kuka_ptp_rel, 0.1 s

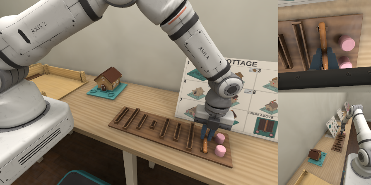R joints 66 57 79 0 44 -66, 316 -586 35, 0 0 -100, 0 -100 0, 12. Torso joints 544. Camera -109 -502 448, 78 35 -52, 40 -92 -1

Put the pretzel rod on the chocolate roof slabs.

PTP_REL {A1 -0.23, A2 -1.08, A3 0.83, A4 -0.01, A5 0.26, A6 0.23}
GRIP(10.0)
